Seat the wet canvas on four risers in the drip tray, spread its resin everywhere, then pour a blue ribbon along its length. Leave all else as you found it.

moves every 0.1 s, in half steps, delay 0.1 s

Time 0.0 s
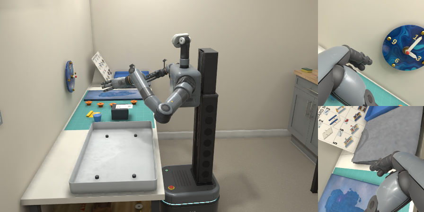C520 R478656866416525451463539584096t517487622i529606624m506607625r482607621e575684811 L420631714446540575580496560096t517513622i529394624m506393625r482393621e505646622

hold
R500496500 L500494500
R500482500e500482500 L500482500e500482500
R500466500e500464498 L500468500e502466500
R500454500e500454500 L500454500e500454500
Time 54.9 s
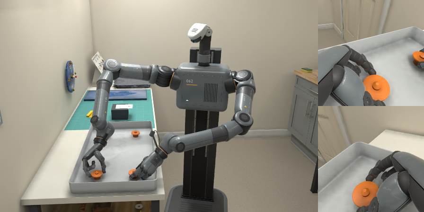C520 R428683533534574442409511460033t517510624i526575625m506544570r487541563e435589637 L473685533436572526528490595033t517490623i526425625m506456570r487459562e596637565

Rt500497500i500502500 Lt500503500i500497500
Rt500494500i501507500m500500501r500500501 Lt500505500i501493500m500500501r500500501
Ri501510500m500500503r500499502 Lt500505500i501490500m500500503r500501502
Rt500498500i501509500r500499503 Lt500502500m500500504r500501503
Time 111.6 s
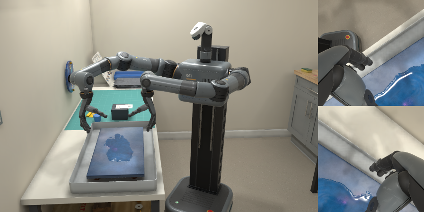C520 R421643582564576496424564495096t516488622i529605624m506607625r482607621e447583666 L475645586436576489424436496096t517513622i529396624m506393625r482393621e569602582

hold
hold
hold
hold
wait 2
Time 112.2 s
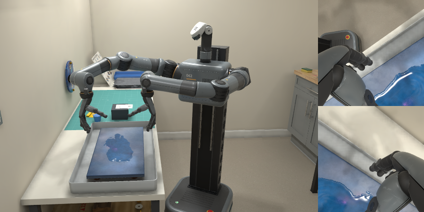C520 R421643582564576496424564495096t516488622i529605624m506607625r482607621e447583666 L475645586436576489424436496096t517513622i529396624m506393625r482393621e569602582

hold
hold
hold
hold
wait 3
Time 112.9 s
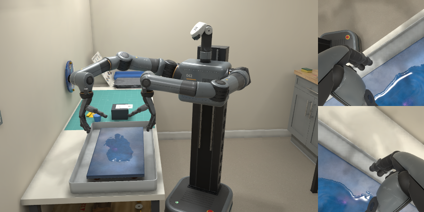C520 R421643582564576496424564495096t516488622i529605624m506607625r482607621e447583666 L475645586436576489424436496096t517513622i529396624m506393625r482393621e569602582

hold
Rr501485501
Rr504452490
Rr505439466
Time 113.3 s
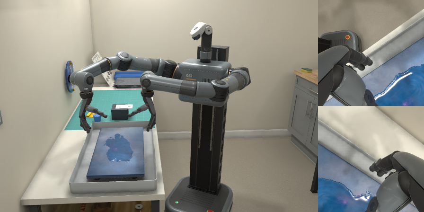C520 R421643582564576496424564495096t516488622i529605624m506607625r483598622e447583666 L475645586436576489424436496096t517513622i529396624m506393625r482393621e569602582

Rr503451450
Rr501478459
hold
Rr500499493
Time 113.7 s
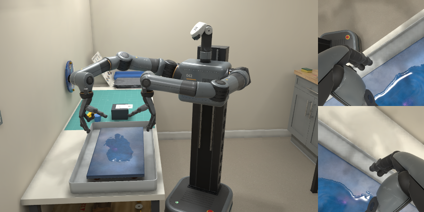C520 R421643582564576496424564495096t516488622i529605624m506607625r487540574e447583666 L475645586436576489424436496096t517513622i529396624m506393625r482393621e569602582

Rr500501495
hold
hold
Rr500500499
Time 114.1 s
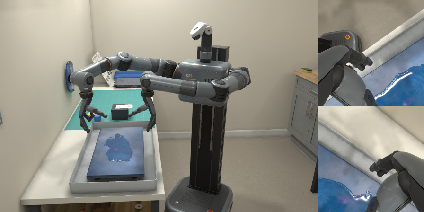C520 R421643582564576496424564495096t516488622i529605624m506607625r487540567e447583666 L475645586436576489424436496096t517513622i529396624m506393625r482393621e569602582

hold
Lr501506501
Lr503533498
Lr505561475
Lr504556454
Lr502532450
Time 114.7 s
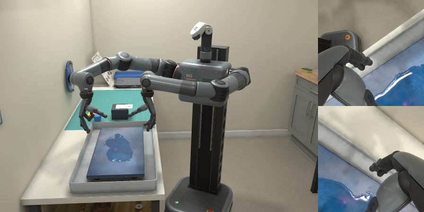C520 R421643582564576496424564495096t516488622i529605624m506607625r487540567e447583666 L475645586436576489424436496096t517513622i529396624m506393625r485428618e569602582

hold
hold
Lr500500496
Lr500500498
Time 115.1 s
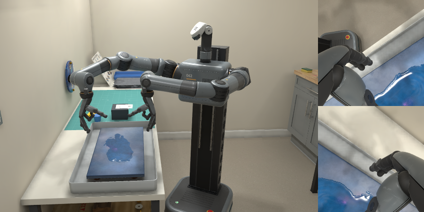C520 R421643582564576496424564495096t516488622i529605624m506607625r487540567e447583666 L475645586436576489424436496096t517513622i529396624m506393625r487460569e569602582

hold
hold
hold
hold
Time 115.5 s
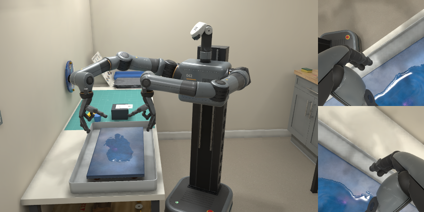C520 R421643582564576496424564495096t516488622i529605624m506607625r487540567e447583666 L475645586436576489424436496096t517513622i529396624m506393625r487460567e569602582

hold
hold
hold
hold
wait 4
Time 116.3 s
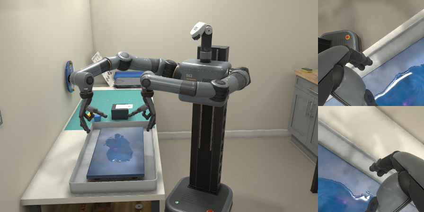C520 R421643582564576496424564495096t516488622i529605624m506607625r487540567e447583666 L475645586436576489424436496096t517513622i529396624m506393625r487460567e569602582

hold
hold
Rt500509502i500497501m500497500 L507500493500502500500t500497501i500502501m500503500
R502500500498500502500t500511502i499492501m500492500 L517502486498506498500t500492502i499508501m500509500
R506500501496500502500i499490500m500488500 L531504472497512494500t500488502i499511501m500512500
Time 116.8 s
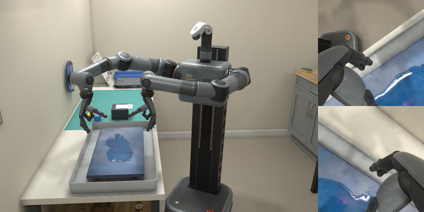C520 R421643582564576496424564495096t517489622i529604624m506607625r487540567e447583666 L476645585436576489423436496096t517513622i529396624m506393625r487460567e570602581

R508498501494500505500t500505500i500497499m500495500 L544504459495516492500i499511500m500512500
R508498501491498507500t500502500i500501498m500495500e499482526 L560504445493520491500t499489500i499509499m500512500
R510500503489498507500i500500499m500497500e497484528 L571506436493524489500t499490499i499509499m500512500
R514500502487498507500t500505501i500498501m500496500r500500499 L577508431493526489500t500490500i499511500m500512500
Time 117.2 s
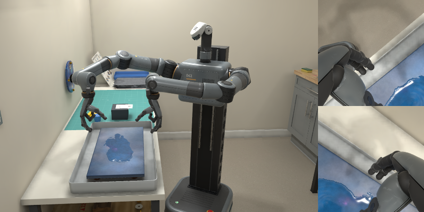C520 R422644582562578493421561492081t517499624i528596625m506597625r487540567e446581670 L485646577439579494420440508075t517500624i528410625m506408625r487460567e578602576

R514500502485498510500t500501500i500497500m500499500r500501500 L577510431493528489500t500489500i499512500m500512500
R514500502485498510500t500504500i500497500m500498500r500500499 L577508431493528487500t500488500i499507500m500511500
R517500504485498510500t500508500i500495500m500496500r500500497 L577508431491528487500t500490500i500505500m500505500
R517500504483498512500t500498500i500501500m500501500r500499500 L577508429491526487500t500499500
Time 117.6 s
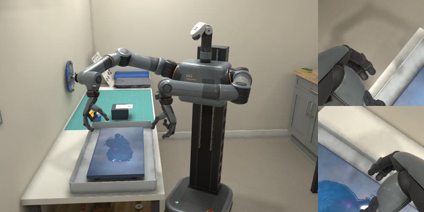C520 R425644582557581485418555485075t517502624i528593625m506594625r487541566e445579678 L502648563446584501419448527048t517487624i526423625m506423625r487460567e593601570

R517500504483498512500m500501500r500500501 L577508429491526489500t501488498i499510499m500507498r500500498
R517500504483498510500 L577508429493528489500t500498500i500502500m500501500r500500499
R517500504485498510500t500497499m500501500 L577510431493528487500t500491498i500504499m500505499
R515502504485498510500 L577508431491526487500t499503501i500497501m500498501r500500501
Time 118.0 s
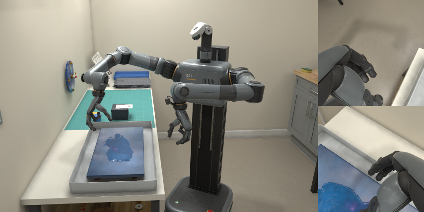C520 R429644583550583475414545477077t517501624i528594625m506594625r487540566e445578687 L520650548455589506423457547032t517477623i526429624m506428624r487460566e608599568

R515502504483498512500 L577508431491526487500i500498500
R515502504483498512500 L577508431491528489500t500504501m500497501
R517502504485496510500 L577510431491528489500i500499500
R517502504485496510500 L577508431491526487500
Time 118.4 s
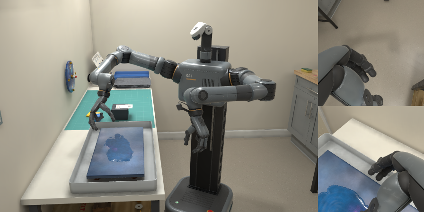C520 R432644583544583466411535471078t517499623i528594625m506594625r487540567e445578694 L537652533465593509431468564037t516480624i526427624m506427625r487460567e622597569

R517502504485498510500 L577508429493526487500
R515502504485498512500 L575510431493528489500
R515502504483498512500 L577510431491528489500
R516502502483498510500 L577508431491526487500
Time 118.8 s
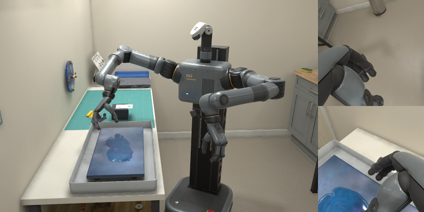C520 R435645584539582458410525466078t517499623i528594625m506594625r487540567e446578699 L552654520475596510441476577038t517480624i526426625m506426625r487460567e633595571

R515502504485498510500 L577508431491526487500
R515504504485498512500 L575508431491528489500
R514502502485498510500 L577510433491528489500
R514502502487498507500 L575512435491526489500
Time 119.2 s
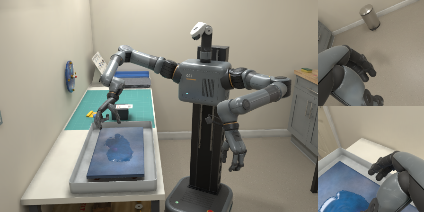C520 R438645584532579448408512462078t517499623i528594625m506594625r487540567e447579704 L572656503487599508459487590038t517480624i526426625m506426625r487460567e641595574

R510502503489498507500 L572512438491524489500
R508500501491498507500 L561514447491522491500
R506500501492500505500 L548514459493518493500
R506500501494500503500 L531514472495514494500
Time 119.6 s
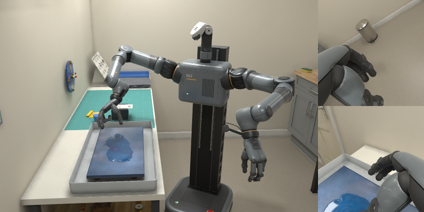C520 R440645584529576441409503459078t517499623i528594625m506594625r487540567e447579706 L588659490496600504476495597038t517480624i526426625m506426625r487460567e645596576

L518512484498508496500
L507508493498504498500
R500502502500500502500
hold
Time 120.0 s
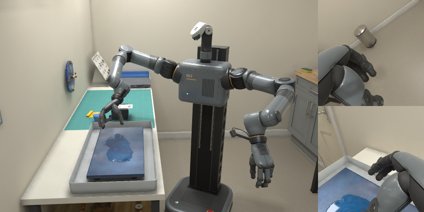C520 R441645584528574439409501459078t517499623i528594625m506594625r487540567e447579707 L593662486500600502483498599038t517480624i526426625m506426625r487460567e646598576

R500500500500500500500
hold
hold
hold
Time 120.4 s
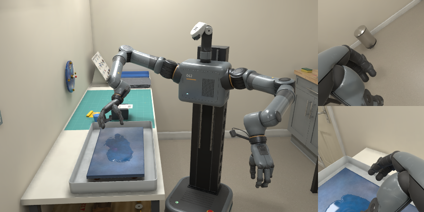C520 R441645585527575439409500459078t517499623i528594625m506594625r487540567e447579706 L593662486500600502484498599038t517480624i526426625m506426625r487460567e646598576

hold
B500500499
B500500495
B500500488
B500500481
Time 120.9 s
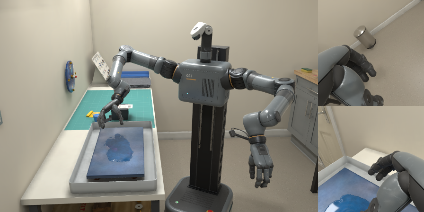C520 R440646585527575439408500460078t517499623i528594625m506594625r487540567e447579707 L591662486499600502484498599038t517480624i526426625m506426625r487460567e646598576

B500500474
R496500502 L496498500 B500500469
B500500464
B501500459
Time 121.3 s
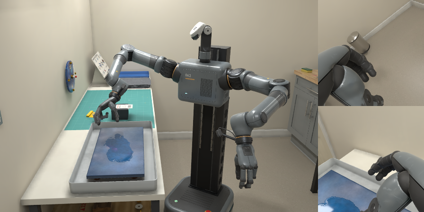C520 R434645595523575437406500466078t517499623i528594625m506594625r487540567e449579716 L578662485500600502491498600038t517480624i526426625m506426625r487460567e638598571

R500500502 B501500454
R500500502 B500500448
L498500502 B500500444
B501500439
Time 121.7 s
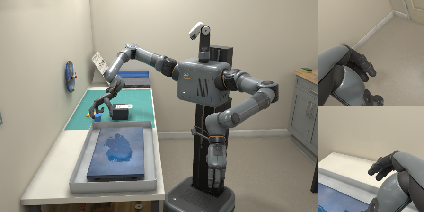C520 R421646618513575435402500482078t517499623i528594625m506594625r487540567e455579733 L546662486500600502507498600038t517480624i526426625m506426625r487460567e621598563

B501500435
R498500500 L498500500 B500500431
B500500428
B500500424
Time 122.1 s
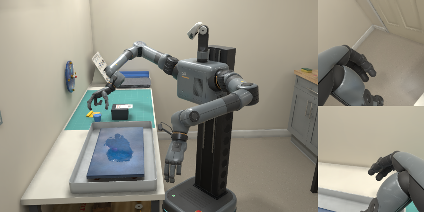C520 R411646649499575434400500501078t517499623i528594625m506594625r487540567e466579754 L507662496500600502526498596038t517480624i526426625m506426625r487460567e597598556

R502500504 B501500421
B501500419
R500500500 B501500417
B500500415
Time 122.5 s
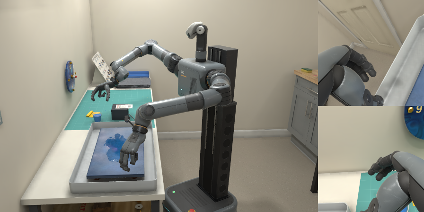C520 R407646689484575435403500525078t517499623i528594625m506594625r487540567e485579777 L464662517501600502548498587038t517480624i526426625m506426625r487460567e566598553

B500500414
L500498502 B501500414
B501500413
B501500414
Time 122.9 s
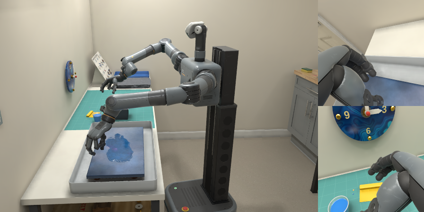C520 R413645731468575442413500549078t517499623i528594625m506594625r487540567e512579796 L424661550501600501569498572038t517480624i526426625m506426625r487460567e533598559

B500500414
B500500416
B501500417
B501500420
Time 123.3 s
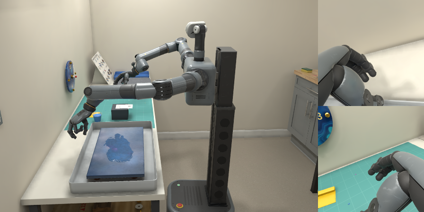C520 R430646769454575452428500569078t517499623i528594625m506594625r487540567e542579808 L395662592502600501585498552038t517480624i526426625m506426625r487460567e502598574

B501500422
B500500425
L502500498 B500500428
B500500432
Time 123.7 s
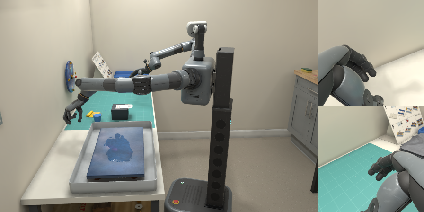C520 R453646800444575464446500584078t517499623i528594625m506594625r487540567e572579811 L378662635502600501595498531038t517480624i526426625m506426625r487460567e478598593

B501500437
L500500498 B501500441
R498500498 B501500446
B500500450
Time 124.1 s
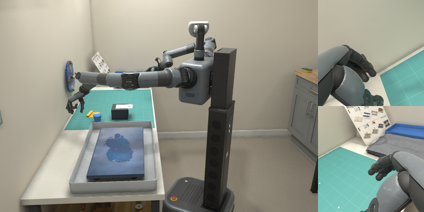C520 R477646820438575475463500593078t517499623i528594625m506594625r487540567e596579809 L372662672502600500599498513038t517480624i526426625m506426625r487460567e462598613

B500500455
B500500461
L500500498 B500500467
R498500498 B500500473
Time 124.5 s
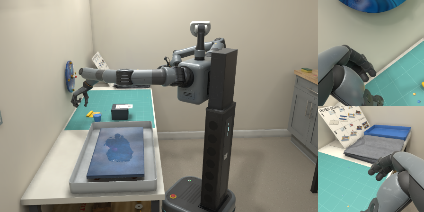C520 R494646830436575482474500597078t517499623i528594625m506594625r487540567e613579805 L372662696502600500600498501038t517480624i526426625m506426625r487460567e453598629

L500500496 B501500478
B501500484
R498500500 L500500498 B500500490
hold
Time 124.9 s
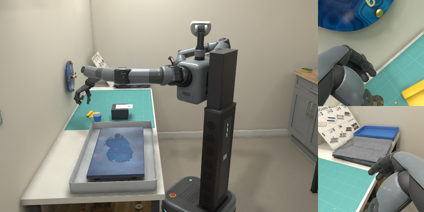C520 R504646835435575487481500598078t517499623i528594625m506594625r487540567e621579802 L373662710502600500600498494038t517480624i526426625m506426625r487460567e449598637

hold
R500498498
hold
hold
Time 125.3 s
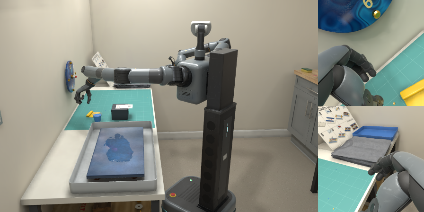C520 R505646835435575487482500598078t517499623i528594625m506594625r487540567e622579801 L374662711502600500600498493038t517480624i526426625m506426625r487460567e449598638

hold
L504514514t500499500m500501500
L507532529500502500500t500495499i500502499m500502499r500500499
L511556547500504500500t500499500i500502500m500502500r500500501
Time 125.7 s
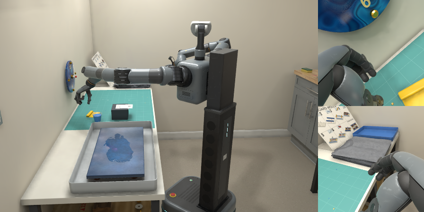C520 R505645835435575487481500598078t517499623i528594625m506594625r487540567e622579801 L374664713502600500600498493037t517480624i526426625m506426625r487460567e449598638

L513570559500506500500t500496500i500502500m500502500r500500499
L513574561500506500500t500494499i500503500m500503499r500500498
L512566551t500501500i500500501m500501500r500499500
L508554533i500499500m500499500r500500501
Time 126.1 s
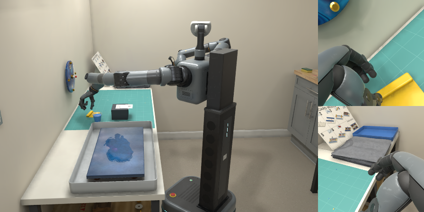C520 R504646836435575487481500598078t517499623i528594625m506594625r487540567e622579801 L376677723502600500599498489031t517476623i526429625m506429624r487460566e447605648

L504540516
L501524506
L500514502
L500506498
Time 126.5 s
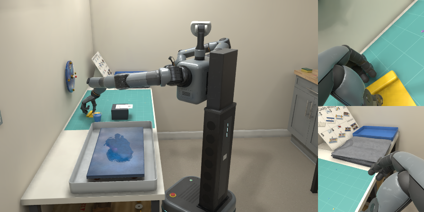C520 R505645835435575487481500598078t517499623i528594625m506594625r487540567e622579801 L377686728502600500599498489034t517478623i526428625m506428624r487460567e447610654

hold
hold
L500500500t500497500i500502500m500502500
L500502502t500498500i500501500m500501500
L500502504t501491498i500504499m500504499r500500498
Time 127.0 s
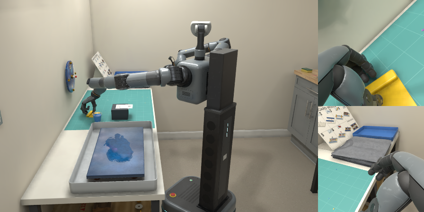C520 R505645835435575487481500598078t517499623i528594625m506594625r487540567e622579801 L377687728502600500599498489034t517478623i526428625m506428624r487460567e447610654

L502502504t500498500i500503500m500503500r500500501
L502502502t500494499m500503499r500500499
Lt499502501i500500501m500500501r500500501
L500502500t500498500i500501500m500502500
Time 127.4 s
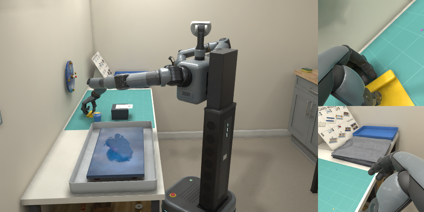C520 R504646835435575487481500598078t517499623i528594625m506594625r487540567e622579801 L377687729502600500599498489025t517473623i525431624m506432624r487460567e447610655

L500504500t501491498i500505499m500505499r500500498
L500504500t500500501i500503500m500502500r500500501
Lt500498501i500504500m500504501r500500501
Lt500501500i500499500m500500501r500500501
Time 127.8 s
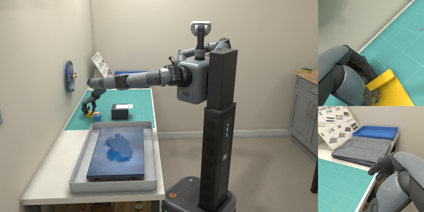C520 R505645835435575487481500598078t517499623i528594625m506594625r487540567e622579801 L377688729502600500599498489018t517469622i525434624m506434624r487460566e447611655

L500504500t501492498i500503499m500504499r500500498
Lt502485495i500507498m500507497r500500497
Lt502483494i499508497m500508496r500500497
Lt502483494i499510497m500509496r500500497
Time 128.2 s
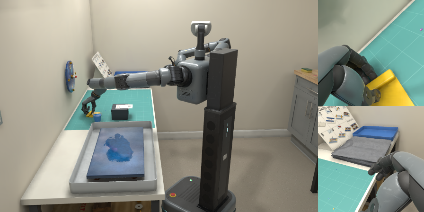C520 R505645835435575487481500598078t517499623i528594625m506594625r487540567e622579801 L377688729502600500599498489016t517468623i525435624m506435624r487460565e447611655

Lr500500497
Li499509498r500500497
Lr500500497
Lr500500497
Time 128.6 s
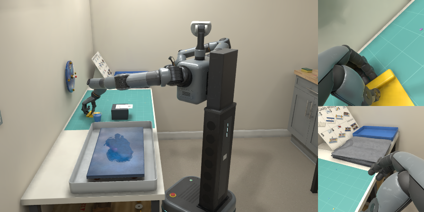C520 R505645835435575487481500598078t517499623i528594625m506594625r487540567e622579801 L377688729502600500599498489015t517467622i525436624m506436624r487460561e447611655

hold
R500494496498498500500 L500498498r500499498
R499486492498494500500 L500490496
R502474482496488498500 L501470492498496502500
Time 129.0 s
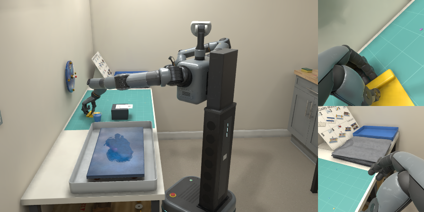C520 R505645835435575487481501598078t517499623i528594625m506594625r487540567e622579801 L377688729502600500599498489015t517467622i525436624m506436624r487460558e447611655

R503464472494484499500 L504452483498492504500r500499499
R504450461492478499500 L505434471499486508500
R503440453490474499500 L506422461497482510500
R504436447488470499500 L507416451497478512500
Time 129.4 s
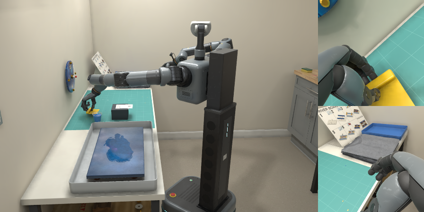C520 R505638829438575476470505595078t517499623i528594625m506594625r487540567e626579798 L378678725498600499600502495015t517467622i525436624m506436624r487458557e447605650

R504438443486468500500 L508416445495476513500
R502438443488468499500 L511428436495474513500
R502438443488470497500 L512446426495474513500
R502438441488470497500 L511468414496474515500
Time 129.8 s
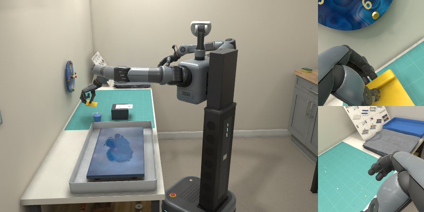C520 R506626818445573459452513587078t517499623i528594625m506594625r487540567e631579795 L379663715490599497599510510015t517467622i525436624m506436624r487458557e449596640

R502438441488468499500 L512486404496474515500
R502436441488468499500 L513498398495474513500
R502438443488470497500 L513500396495474513500
R502440445488472497500 L513500396496474515500
